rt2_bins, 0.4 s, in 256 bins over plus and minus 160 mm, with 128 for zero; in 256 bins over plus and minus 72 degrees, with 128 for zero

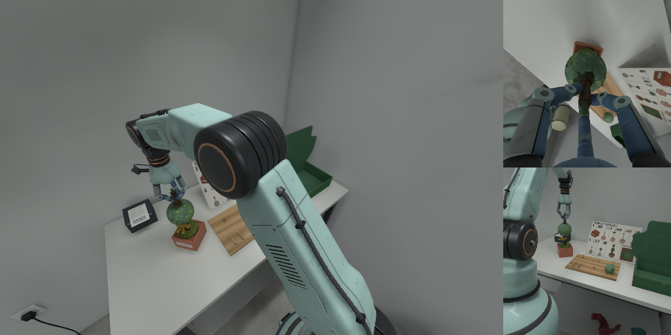R 542 152 294, 0 0 -100, 42 -91 0, 15, tips 0 -17 146, -4 12 140, -16 3 146. Base. Camera 42 160 747, 64 -45 -62, -57 -82 0

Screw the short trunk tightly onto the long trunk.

0 127 127 148 128 128 133 123 128 103 129 154 138 128 107 143 128 128 128 128
